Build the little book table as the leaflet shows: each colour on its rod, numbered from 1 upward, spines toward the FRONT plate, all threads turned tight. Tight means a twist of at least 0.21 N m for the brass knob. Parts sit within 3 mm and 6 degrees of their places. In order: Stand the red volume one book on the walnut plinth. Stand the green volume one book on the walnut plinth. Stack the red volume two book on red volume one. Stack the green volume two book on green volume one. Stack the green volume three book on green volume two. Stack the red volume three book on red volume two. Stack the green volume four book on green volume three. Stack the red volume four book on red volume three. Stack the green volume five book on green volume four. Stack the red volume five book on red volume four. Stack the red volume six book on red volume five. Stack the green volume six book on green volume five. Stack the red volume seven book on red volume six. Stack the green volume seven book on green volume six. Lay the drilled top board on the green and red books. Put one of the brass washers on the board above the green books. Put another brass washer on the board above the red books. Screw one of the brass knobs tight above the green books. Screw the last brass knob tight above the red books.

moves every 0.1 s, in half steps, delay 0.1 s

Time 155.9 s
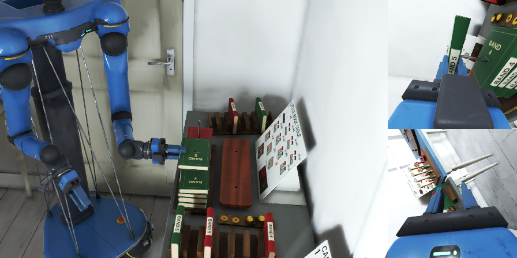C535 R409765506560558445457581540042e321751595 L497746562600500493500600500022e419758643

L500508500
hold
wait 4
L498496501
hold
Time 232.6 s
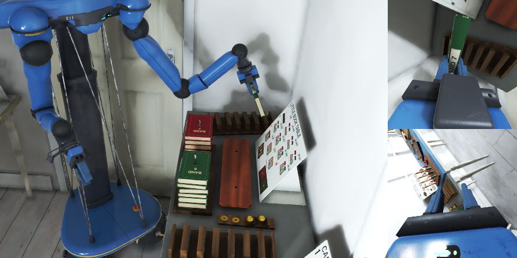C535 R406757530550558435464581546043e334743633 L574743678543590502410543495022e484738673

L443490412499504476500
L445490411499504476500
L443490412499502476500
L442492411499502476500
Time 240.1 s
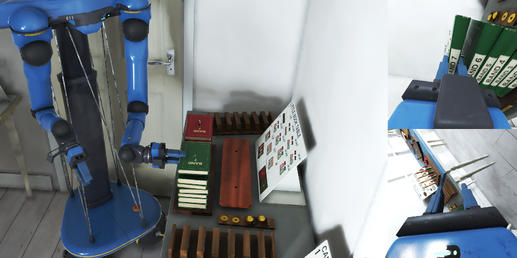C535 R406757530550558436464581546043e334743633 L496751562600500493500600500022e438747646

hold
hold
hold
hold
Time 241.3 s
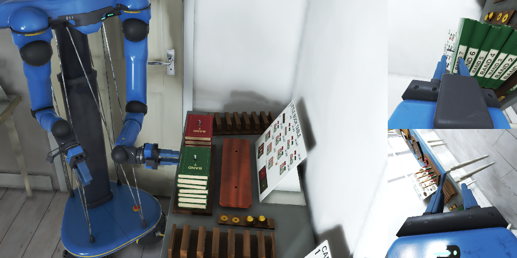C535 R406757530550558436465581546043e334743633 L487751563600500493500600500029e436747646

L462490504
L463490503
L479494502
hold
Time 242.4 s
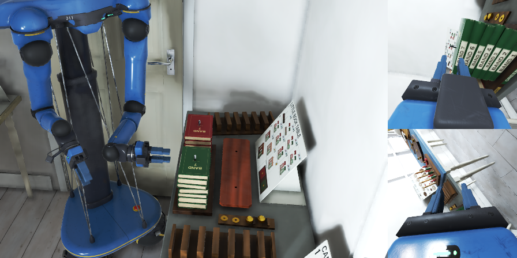C535 R406757530550558436465581546043e334743633 L480750563600500493500600500029e435747646

hold
R504502496504502500495 L513492507498500501514
R510504488511506499500 L528482515499500503500
R521506479519512497500 L548472525498500505500
R529510472525516496500 L568462533496498509500
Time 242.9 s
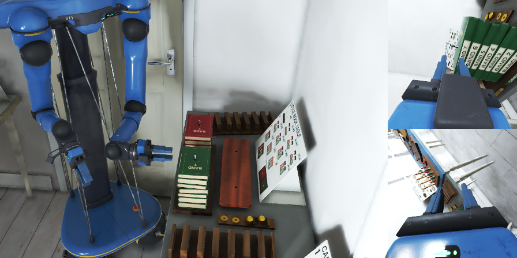C535 R407758528548561437467579552043e337746627 L485747565600501493499600500034e437748650

R531510469530518496500 L580458539496498513500
R533510468532518497500 L583460541494498519500
R531512469532518497500 L580466540489496523500
R530512471530518496500 L579474537489496528500
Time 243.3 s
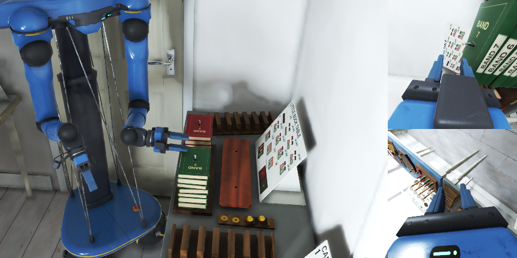C535 R414761521542573447477565572038e348750610 L503738574599514494486599495043e440749655

R529510472530518496500 L572484531488496530500
R528510475531518496500 L561492528487494531500
R526510476532520497500 L552498523486494534500
R525510479532520497500 L547504519486494534500
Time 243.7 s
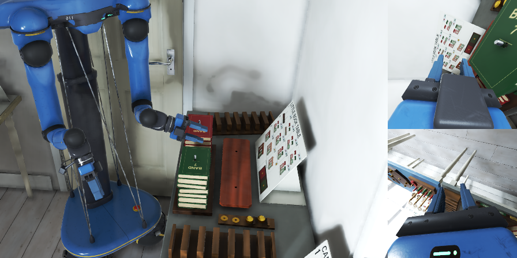C535 R421764515537585461493544590038e359750596 L519735581592539495460590483043e444749652

R523508479531518496500 L538508514487494533500
R524508481531518496500 L533512513487496533500
R522508482530518496500 L530514510486496534500
R521508485530518496500 L526516507487494536500
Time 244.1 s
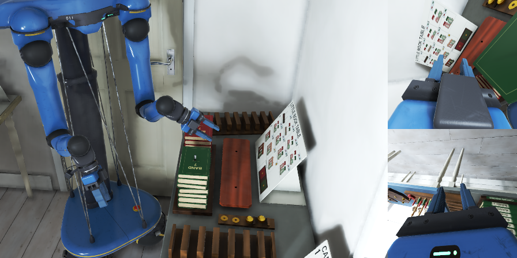C535 R427766510535591477507521597038e366747584 L527738584579561493440575473043e450747647

R522508487531518496500 L523520506488494535500
R521508487531520496500 L521522505487496533500
R519508488530520496500 L517522503486496534500
R518506491530518496500 L514522502486494534500
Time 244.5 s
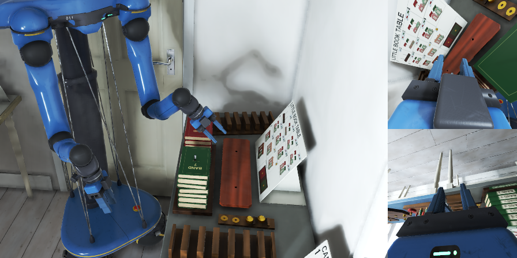C535 R431768508536593492521500598038e372744574 L532742585563577490425556465043e458744643

R516506492531518496500 L512524501487494533500
R516506492531518496500 L511524499487496533500
R515506495531518496500 L510526497486496534500
R514506497530520496500 L508528498486496534500
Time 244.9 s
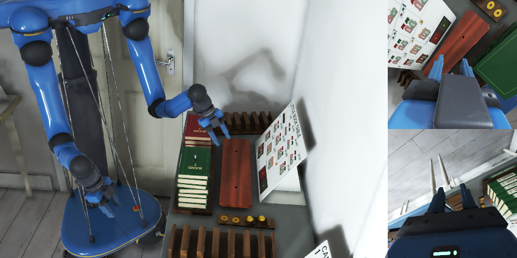C535 R435769506540591512535473590038e375739566 L534749584539591482414528456043e466742642

R514504497530520496500 L506526499486496534500
R513504498531518496500 L505526497487494536500
R511504499531518496500 L504528494488494535500
R510506502531518496500 L502528495487496533500
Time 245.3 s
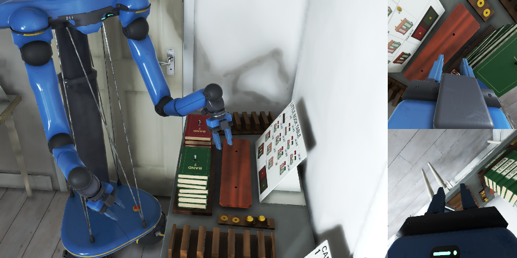C535 R438771505544586525545455577038e376736559 L536754584517595475412503452043e473739642

R510504502530518496500 L502528495486496534500
R508502503530520496500 L501528493486494534500
R506502504530518496500 L501528493487494531500
R506504504527516496500 L499528494487496531500
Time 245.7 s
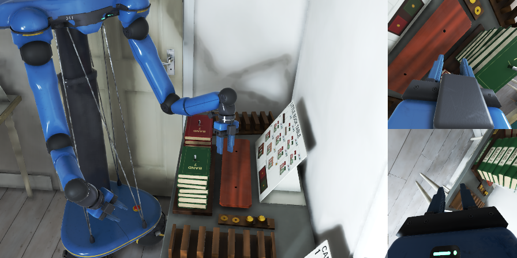C535 R440772506551577537554437557038e376733555 L536761582493594465417475450043e479737643

R504502504519512497500 L498530492486496534500
R502502504513508498500 L497528490486496534500
R501500502506504499500 L498528492487494533500
L501524493487494529500
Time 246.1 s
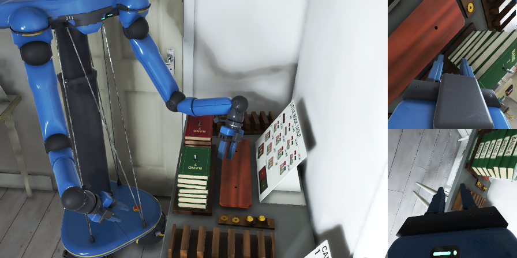C535 R441772506556571543556429543038e375733554 L536768580471585455429450451043e485734644

L500518496490496521500
L499510498496498513500
L499504498
L499502498498500501500
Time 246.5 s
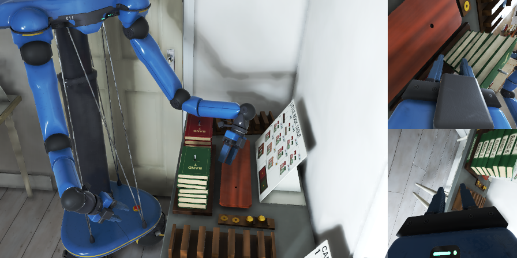C535 R441772506556571543556429543038e375733554 L536771579460577450438437452043e488732644

hold
hold
hold
B502498505
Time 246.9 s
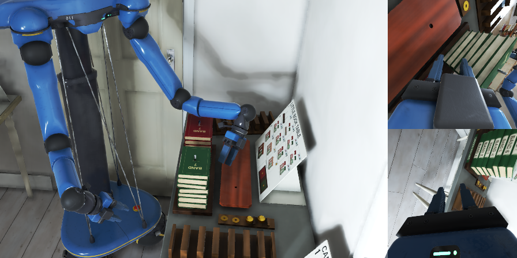C535 R441772506556571543556429543038e375733554 L536771579461577449438437453043e488732645

B505494515
B510490526
L499500498 B514487536
B517484546
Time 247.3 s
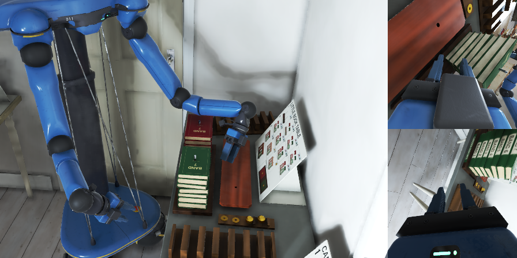C535 R453772506552571548552429548038e382733548 L541771587466577446443437447043e487732647

B519481554
B523478561
B525476567
B527475573
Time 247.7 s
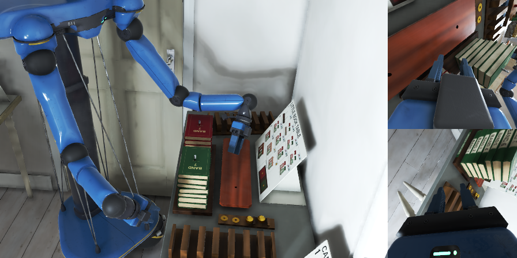C535 R476772507543571556543429556038e401733536 L549771602475577441453437438043e485732653

B528474576
B529473577
B529474577
B528475575
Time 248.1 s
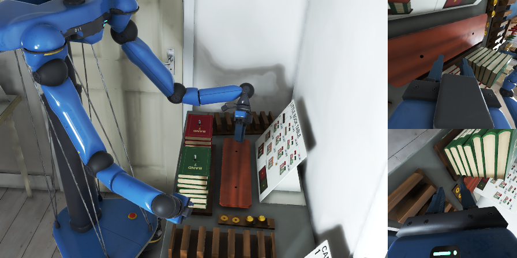C535 R507772515528571565529429565038e427733526 L555771625490577437469437429043e482732659

B527475572
B525476567
B523478562
B520481554
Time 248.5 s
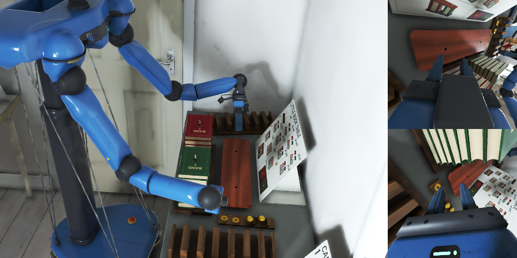C535 R532772529514571569515429569038e452733522 L557771646503577436484437424043e477732664

B516484545
B513487536
B509491527
B505495516
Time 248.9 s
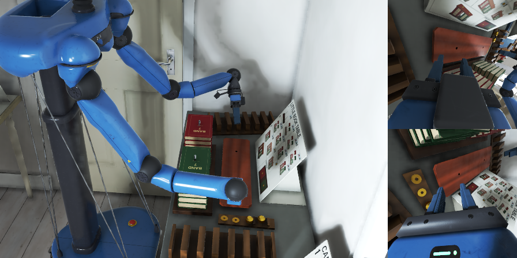C535 R545772539506571570506429571038e465733523 L555771658511577437493437423043e474732667

hold
hold
hold
hold
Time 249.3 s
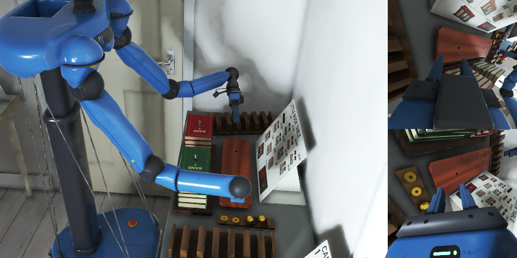C535 R545772540505571570506429571038e466733523 L555771659511577437494437423043e474732667

hold
R502522504 L499522503
R501544506 L496544506
R502550508 L495550507
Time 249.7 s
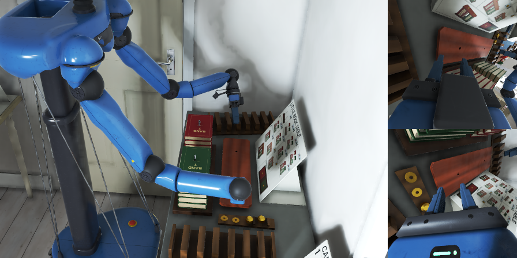C535 R546779540505571571506429570038e467733523 L554778659511577437494437423043e474732667

R502546508500498500500 L496546506501498502500
R500528504 L498528505
R500508500 L499508503
hold
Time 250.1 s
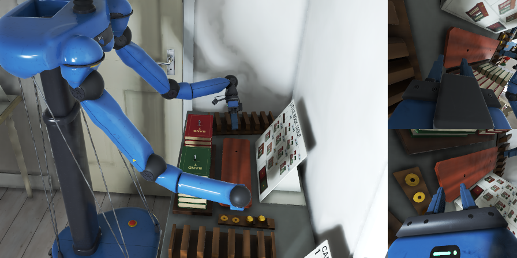C535 R546784541504571571505429570038e468732523 L554783660511577437495437422043e474732667

hold
hold
hold
R501500502
hold
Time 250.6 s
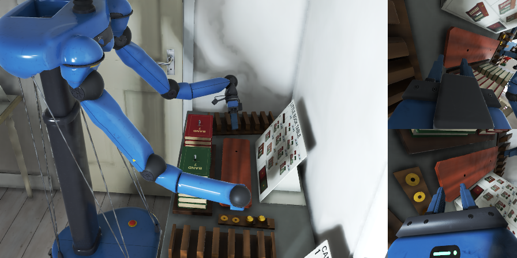C535 R546784541504571571505429571038e468732523 L554783660511577437495437422043e474732667

R501498502
hold
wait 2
R500506500 L501506497
R501512502 L504512494
